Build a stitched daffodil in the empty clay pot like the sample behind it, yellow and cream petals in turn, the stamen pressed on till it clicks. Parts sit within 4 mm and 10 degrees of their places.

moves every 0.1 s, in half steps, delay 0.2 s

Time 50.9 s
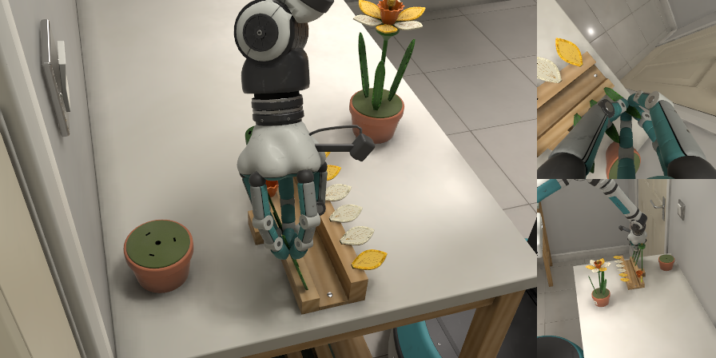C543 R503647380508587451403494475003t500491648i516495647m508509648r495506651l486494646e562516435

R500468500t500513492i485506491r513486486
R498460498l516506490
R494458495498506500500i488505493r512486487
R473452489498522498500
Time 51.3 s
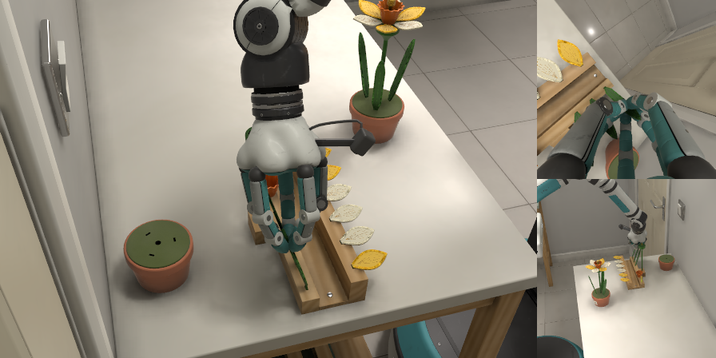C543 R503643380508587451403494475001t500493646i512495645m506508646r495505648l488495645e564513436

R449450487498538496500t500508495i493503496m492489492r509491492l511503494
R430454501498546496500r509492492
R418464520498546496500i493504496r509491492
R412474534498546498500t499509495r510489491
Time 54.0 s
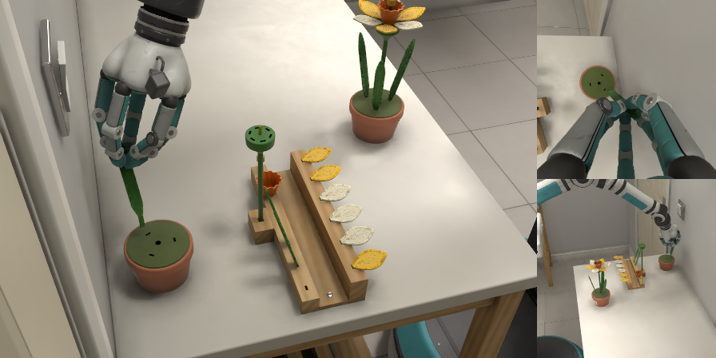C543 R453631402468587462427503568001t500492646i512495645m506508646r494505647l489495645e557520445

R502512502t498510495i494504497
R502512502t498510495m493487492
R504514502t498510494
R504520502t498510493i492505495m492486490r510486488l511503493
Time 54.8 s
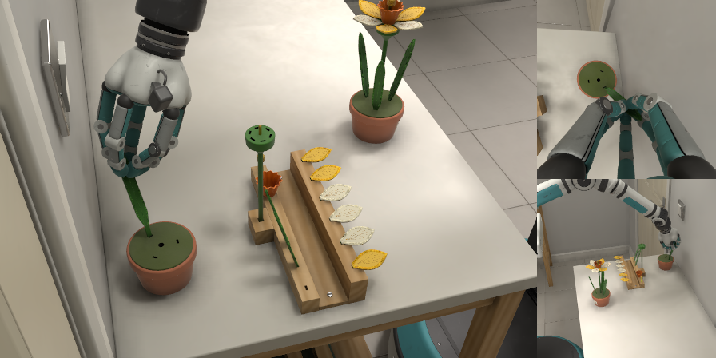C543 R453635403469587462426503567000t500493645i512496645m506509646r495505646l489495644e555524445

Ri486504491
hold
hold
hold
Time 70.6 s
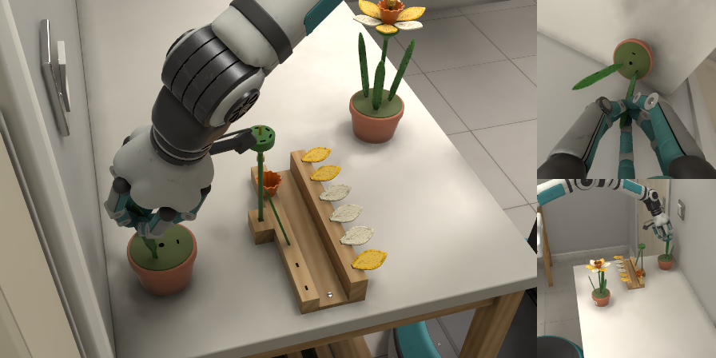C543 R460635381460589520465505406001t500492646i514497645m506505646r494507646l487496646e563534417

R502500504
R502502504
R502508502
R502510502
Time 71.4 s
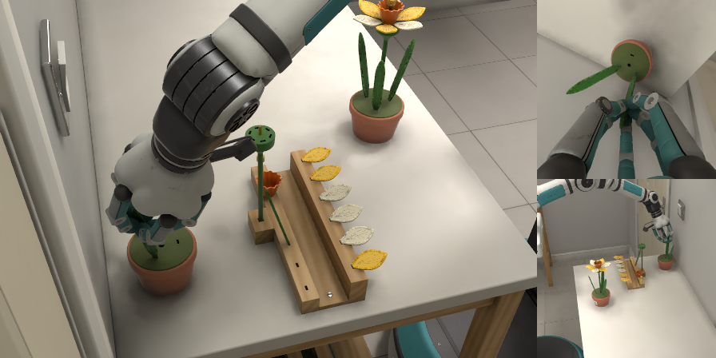C543 R460638381460589520465505406001t500492646i514496645m506505646r494508647l486496646e562536417

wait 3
Rt500504498i495501497m495494495r502494497l505503497
Rt500501500i499500500m500499500r500499500l501500500
Rt500499500i501500500m500501500r500501500l499500500
Rm500501500r499500500
Rt500499499i501500499r499500499l499500499
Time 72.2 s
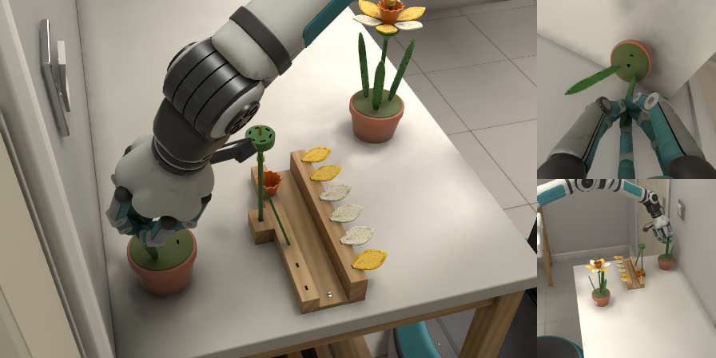C543 R460638381460589520465505406002t500491646i514496646m506506646r494508647l486496646e562536417

Rt500499499m500501499r499500499
Rt500494500i505498500m502504499r497504499l495499500
Rt500492500i507497501m504508500r496506500l492498500
hold
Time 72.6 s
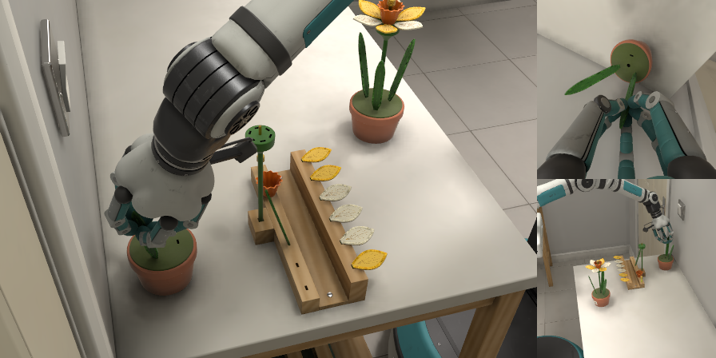C543 R460638381460589520465505406006t500489646i516496645m507507646r493510647l484495646e562536417

Rt500496501i502499501l498499501
Rl501500501
Ri498500500m501502500l503500500
Ri498500500m500501500
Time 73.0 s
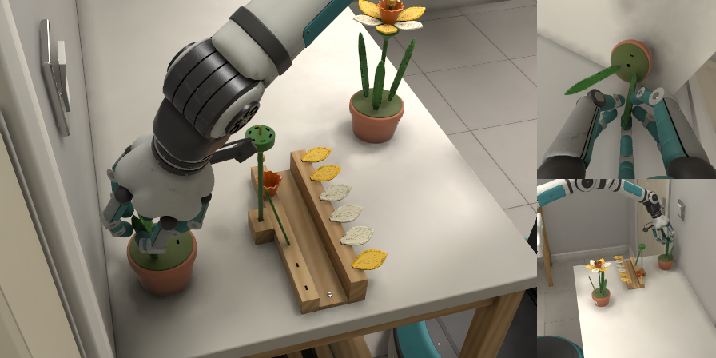C543 R460638381460589520465505406021t500482646i521494646m511514646r489515647l478493647e562536417

Ri497500500l503501500
hold
R502496502
R504490500
R506480499
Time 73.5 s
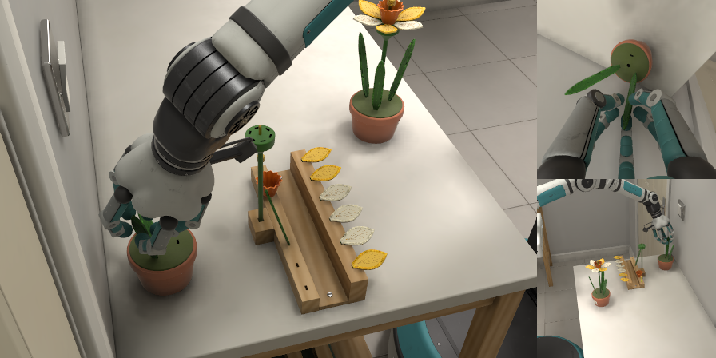C543 R460638381460589520465505406022t500481647i518494646m511515646r489515647l482494647e562536417

R508468497
R513458495500504500500
R520450496500512500500
R534458501500522500500
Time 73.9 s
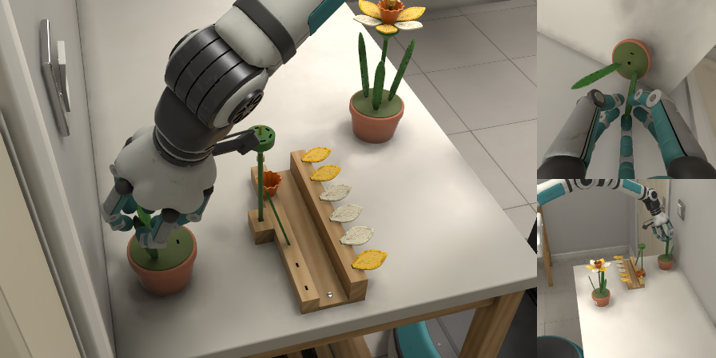C543 R461632380460589520464505407022t500481647i518494646m511515646r489515647l482494647e564532417

R557476515502540502500
R576494527504554502500
R581506534504558502500
R579514536504558502500
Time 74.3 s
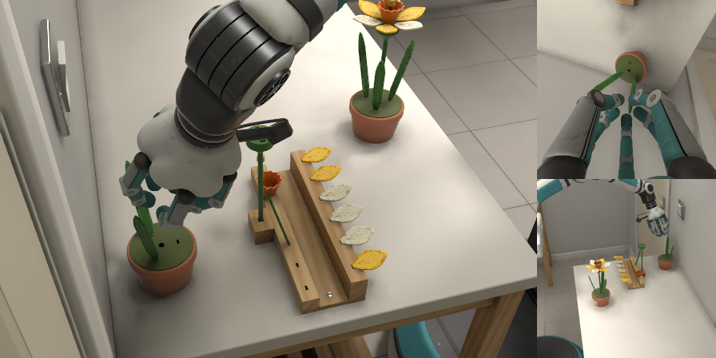C543 R473627382466589531440505420022t500481647i518494646m511515646r489515647l482494647e568524415

R577518537504560502500
R573522535502560502500
R565528534502556502500
R551530531502546502500
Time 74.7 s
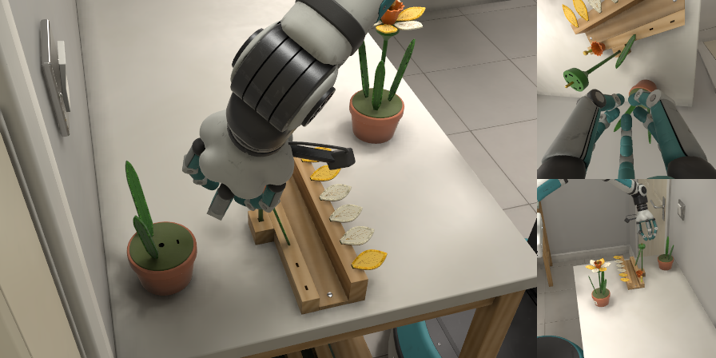C543 R488630389479587544414505450022t500481647i518494646m511515646r489515647l482494647e570522414

R528518519502524500500
hold
R502496500500502500500
hold
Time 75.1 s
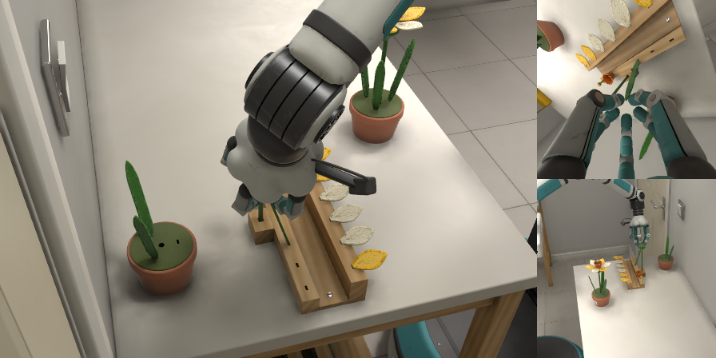C543 R497635394491586549404504474022t500481647i518494646m511515646r489515647l482494647e570523414

R502498502
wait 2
R501504506
R503514508
R505528513
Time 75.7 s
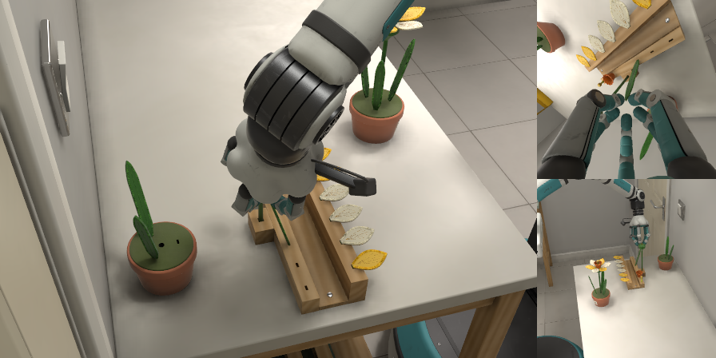C543 R497635394491586549403504475022t500481647i518494646m511515646r489515647l482494647e570523414

R507538515
R507540515
R505534513t500502500i499501500m499499500r501498500l502500500
R503522510t500505500i496502500m497496500r503496500l505501500
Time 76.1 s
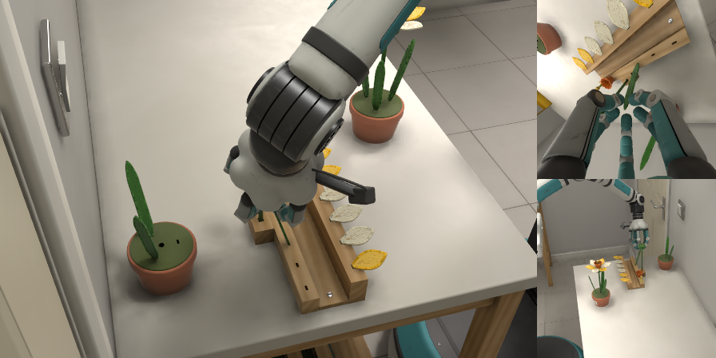C543 R498642396491586550403504475022t500481647i518494646m511515646r489515647l482494647e568527414

R503512508t500505500r503496500
Rt500506500i495502500m497496500r504495500l505502500
Rt500506500i501500500m497496500r504495500l501500499
Rt500506500i501499500m497496500r504495500
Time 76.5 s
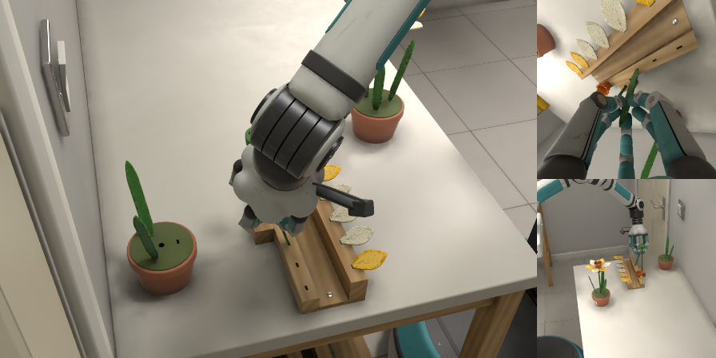C543 R498647398491586549403504475013t500486647i515495647m509512647r491512647l484495648e568528414

Rt500506500m497495500r504494500
Rt500501499m496495499r505494501
Rt500500499m495494501r502498498
Rt500506497i495502498m494494497r506492494l506502497
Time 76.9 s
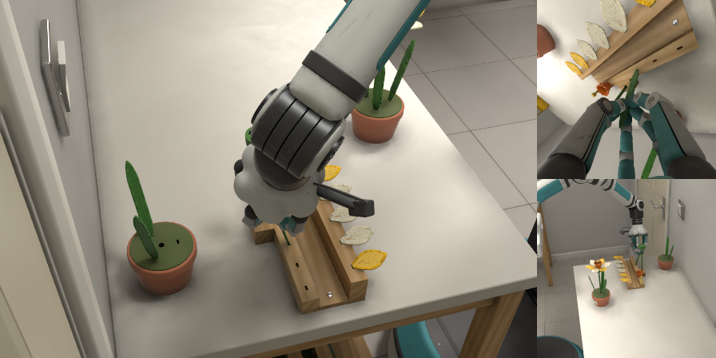C543 R498647398491586549403504475004t500491648i516495647m507508648r494508649l484494647e568528414

R502496502t500512494i488504493m491490490r510487488l512505493
R502488502t500516491i483506489m487486484r514482485l518507489
R500476502i482505489r514481485
R502468502m487485486r513481485
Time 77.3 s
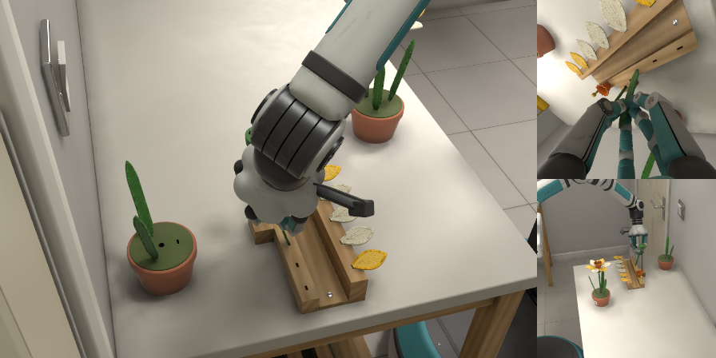C543 R498647398491586549403504475001t500493647i515496646m506506648r495507648l486495646e568527414

R506468503498508502500m488486487l515505491
R510470501493518505500t500509495i487502494m491490492r510485490l510503495
R518478498489534507500i489502494
R527484495485550511500m490489491
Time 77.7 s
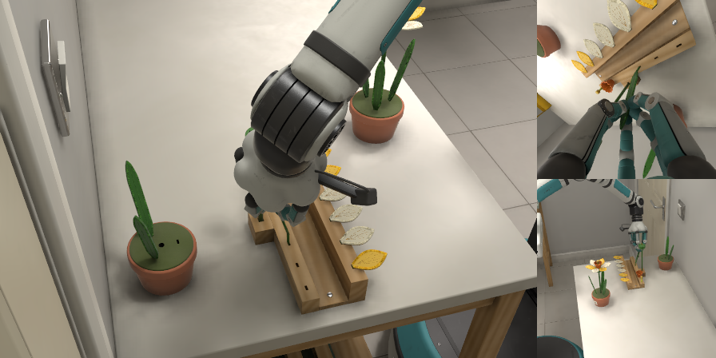C543 R498641397492587549403504477000t500493647i514497646m507506647r495507648l487496645e569524415

R531486493483558510500r510485489l510504494
R531484493481560510500
R525482490483560510500
R517478490483560508500
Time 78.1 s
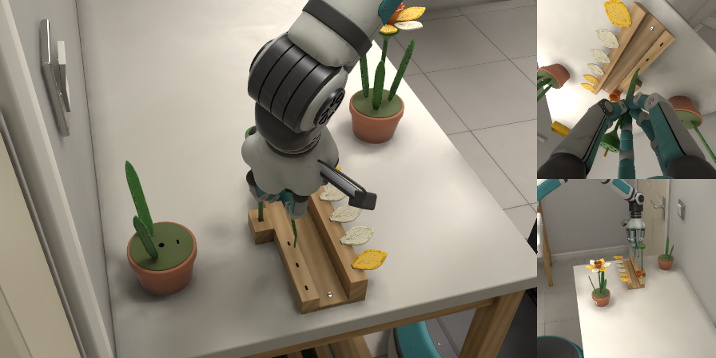C543 R505638396502592539402495517001t500493647i514497646m507506647r495507649l487496646e570517418

R499476492483560506500
R484476494485560505500
R476480498488560503500t500511494i488503493m489489490r510484488l510505494
R472484501488560503500t500512493i486504492m488488489r511482487l512505493
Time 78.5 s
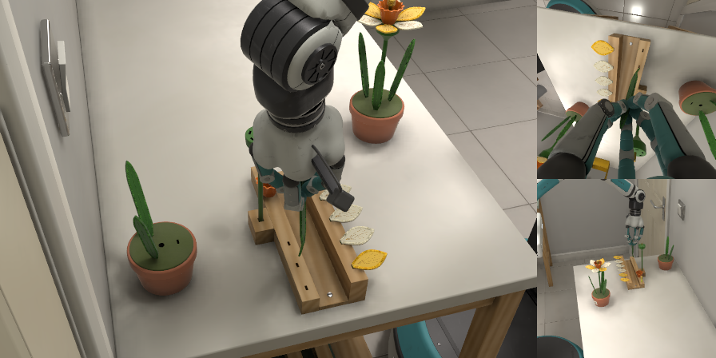C543 R507634393510596526416494555001t500493647i514497646m507506647r495507649l487496646e570514421

R468486503488562503500t501513492i484504490m487486487r512481485l514506491
R467488505488562501500r513480484
R467490505488560499500t501513492
R469492505488560499500t501513492m488487488
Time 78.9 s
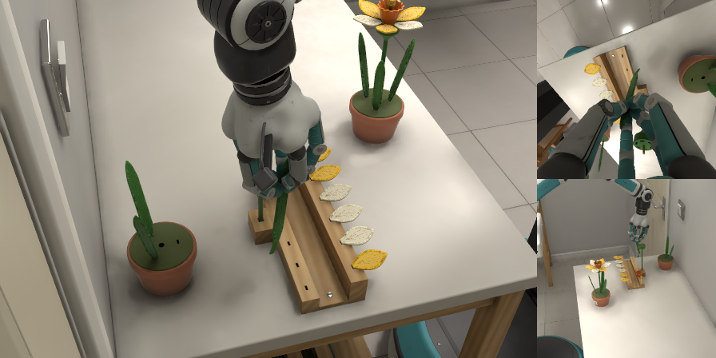C543 R500630392517598509456499590000t500493647i514497646m507506647r495507648l487496646e566515427

R469492507488562497500
R467492509488562497500
R467494509488560495500
R467496509487560493500
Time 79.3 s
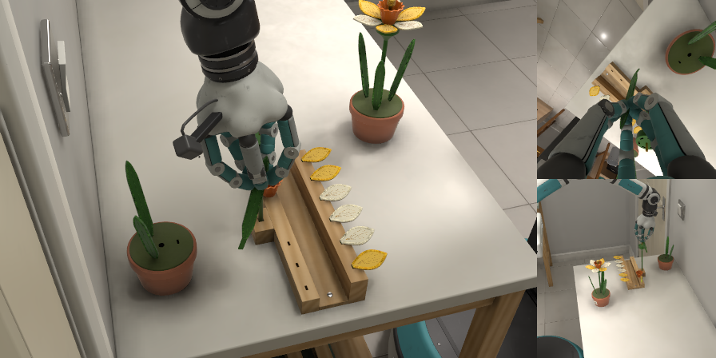C543 R492629392519598492501508600000t500493647i514497646m507506647r495507648l487496646e562517433

R469498509487560491500
R469496509487560491500
R469498511487560489500
R469500511487560487500
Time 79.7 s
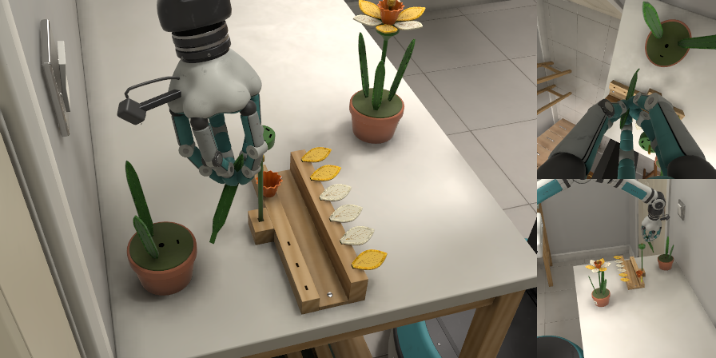C543 R485628393517595474546515587000t500493647i514497646m507506647r495507648l487496646e559520438

R469500511487560487500
R469498511487558487500
R473500511487552487500
R477500510487544489500t501513492i484505490r513479484l513507492
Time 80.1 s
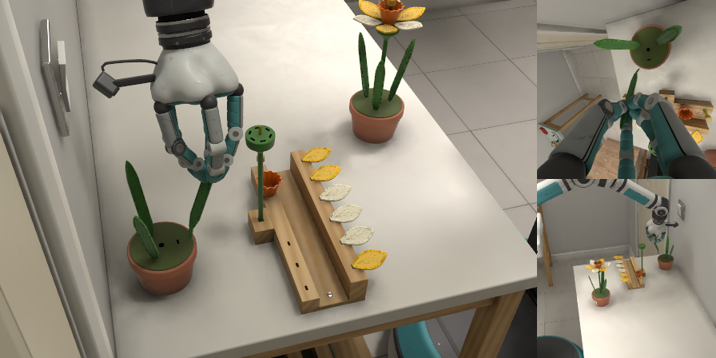C543 R477628394511591459582515556000t500493647i514497646m507506647r495507648l487496646e557522443

R485500507491530491500t501511494i486504492m489490491r511481486l511506494
R494500503494518495500t501509495i489504494m491492493r509483488l508505496
R498498502498508498500t501509494m490491492l508505495
R500496502500502500500t501510495
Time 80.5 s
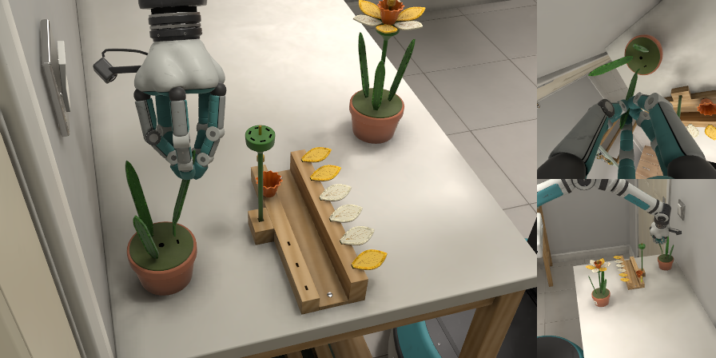C543 R472629395505586450595511529000t500493647i514497646m507506647r495507648l487496646e556523446

R502498502t501510495
Rt501510495m490491492
R502498502t501510494i489503493
Rt501509494
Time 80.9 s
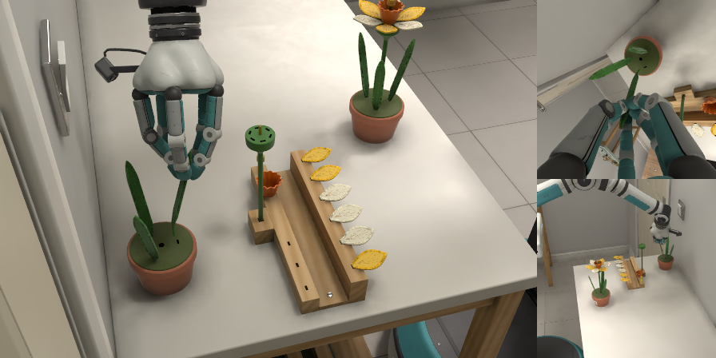C543 R472629395504586449596511527001t500493647i514497646m506506647r495507649l486496646e556523446

Rt501509494
Rt501509494r510482487
Rt501510494m491489491
Rt501510495i489503494l509506495
R502498502t501510495
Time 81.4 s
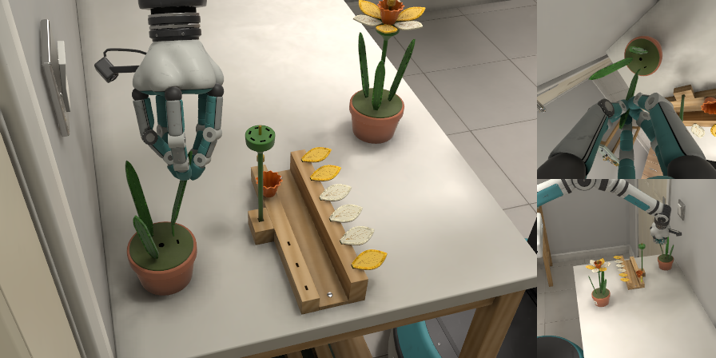C543 R472629395504586449596511527001t500493647i514497645m506506647r495507648l486496646e556523446

R502502502500504498500t501510494m490490491
R502506502502506498500t501510494
R502512500506508497500t501510494i489502494
R504516498507510495500t501509494
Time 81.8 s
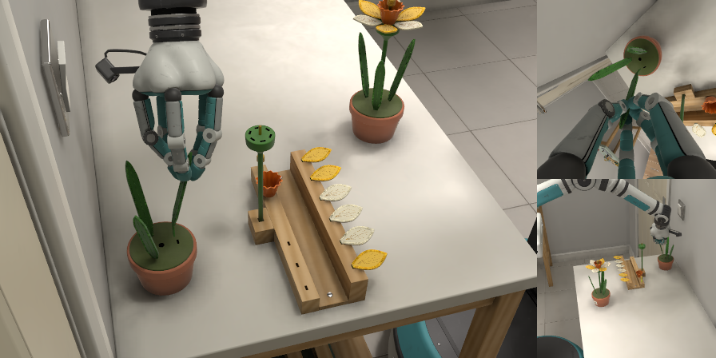C543 R472630395504586450596510525000t500493647i514497645m507506647r495507648l486496646e555523446

R502516500504508496500t501509494
R502512502t501510494
R502510502500502500500t501510495
R502508502t501510495m489490491
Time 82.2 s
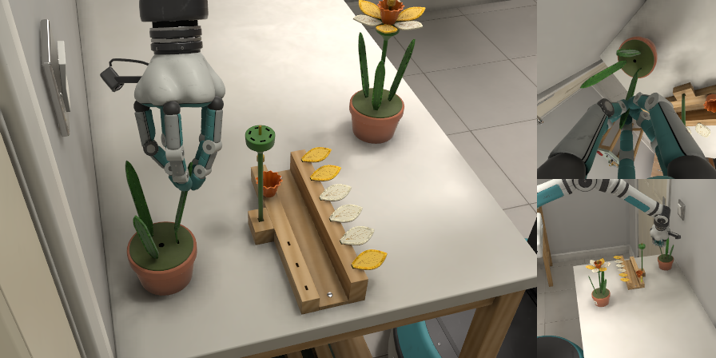C543 R472633395504588453598506520000t500493647i514497645m507506647r495507648l486496646e555525445

R502504502t501510494m490490491r509482487
R502500502t501510494
Rt501510494
Rt501509494
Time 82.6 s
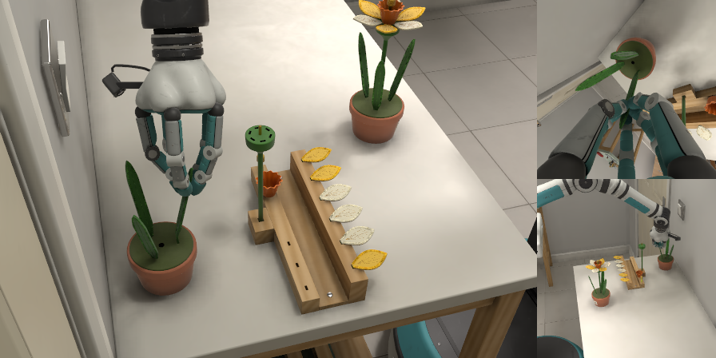C543 R472635395504588453598506519000t500493647i514497645m507506647r495507648l486496646e555526444

R502498502t501509495l509505495
Rt501509495
Rt501510495
Rt501510495
Rt501510495
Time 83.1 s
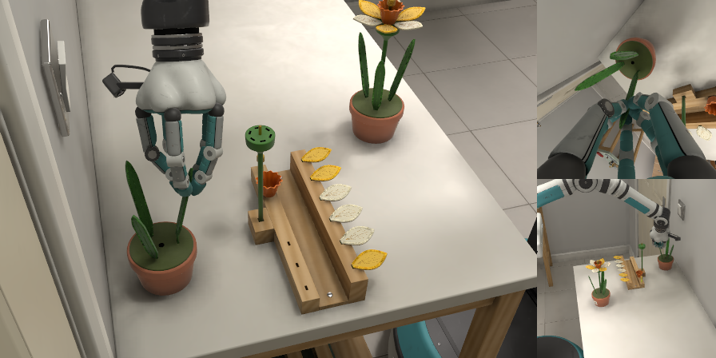C543 R472635395504588453598506519000t500493647i514497645m506506647r495507648l486496646e555526444

R502500502t501510494i490502495r509481487
R502504502t501510494
R502508500t501510494
R502512500t501510494i489501494m489489490l509506494
R502510502t501510494
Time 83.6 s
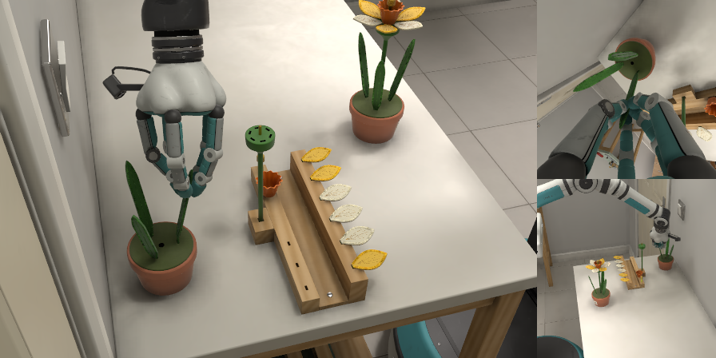C543 R472636395504588453598506519000t500493647i514497646m506506647r495507648l486496646e554527444

R502506502t501510494
Rt501510494i489501495
Rt501510494
Rt501510494
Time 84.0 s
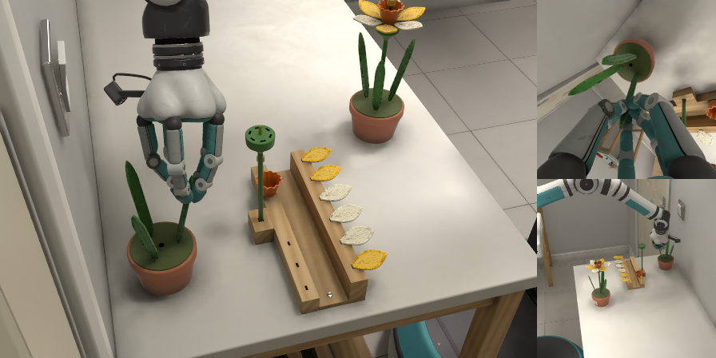C543 R472638395504588453598506519000t500493647i514497646m506506647r495507648l486496646e554528444

Rt501510494
Rt501510494
Rt501510494
Rt501510494l508506495
Rt501510494
Rt501507496i492501496m491492493r507485491l506504496
Rt500503499i497501499m497497498r502495497l502501499
Rt500499500i501500500m500501500r500500499l500500499
Rm500501500r500501500l499500500
Rm500500499r500500499
